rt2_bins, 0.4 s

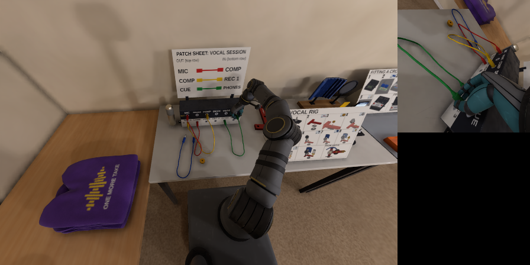R 572 -134 115, 11 -32 -94, 0 95 -32, 10, tips 13 28 104, 18 50 105, 4 50 105. Base. Head -5 52. Camera 15 152 701, 61 -5 -79, -9 -100 0

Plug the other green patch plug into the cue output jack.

0 137 128 128 128 128 127 255 129 134 126 128 124 126 128 126 127 128 128 128 128 128
